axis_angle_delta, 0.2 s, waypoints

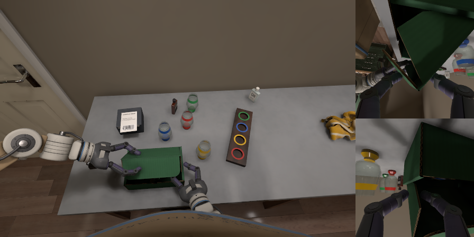R 302 -33 968, 86 25 -44, -28 96 0, 20, tips 0 -19 146, 0 18 146. L 313 122 1033, 1 -81 -58, 98 12 -15, 45, tips 0 31 146, 0 -31 147. Base. Head -4 54. Camera 86 -3 1586, 58 -4 -81, -7 -100 0

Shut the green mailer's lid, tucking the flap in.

right position: -2.2 0.1 0.0; rotation: 0.29 -0.93 0.21 0.1; gripper: 2.0; thumb: 0.0 0.0 0.0; index: 0.0 0.1 0.0
left position: 0.0 0.0 -0.1; rotation: 0.42 0.63 0.65 0.1; gripper: 4.4; thumb: 0.0 -0.1 0.0; index: 0.0 0.1 0.0
base: 0.0 0.0 0.0
